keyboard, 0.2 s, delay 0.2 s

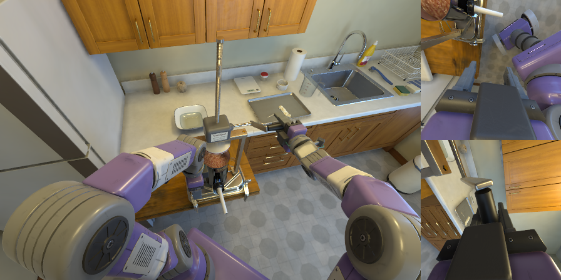R 249 491 487, -25 16 96, -3 -99 15, 32. L -53 620 283, 0 100 -1, 22 -1 -97, 64. Camera 966, 0 78 62, 100 0 0

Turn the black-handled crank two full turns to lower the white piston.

R> a1 f45 w3 x8
